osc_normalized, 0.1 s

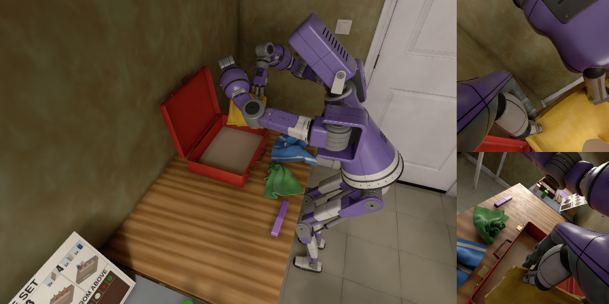R 435 -142 284, 0 0 -100, -2 100 0, 3, tips 16 35 125, 25 51 126, 4 54 125, -13 49 122. L 557 -150 284, 0 1 -100, -3 100 1, 3, tips 14 -33 125, 17 -51 126, 4 -52 126, -13 -48 122. Base. Camera 139 1031 1009, 28 -68 -67, -94 -35 -3

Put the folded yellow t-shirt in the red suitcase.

[-0.001, -0.014, -0.063, 0.000, 0.000, 0.000, 1.00, 0.000, 0.000, 0.000, 0.000, 0.000, 0.000, 0.000, 0.000, 0.000, 0.000, 0.000, 0.000, -0.002, -0.015, -0.064, 0.000, 0.000, 0.000, 1.00, 0.000, 0.000, 0.000, 0.000, 0.000, 0.000, 0.000, 0.000, 0.000, 0.000, 0.000, 0.000, 0.000, 0.000, 0.000]
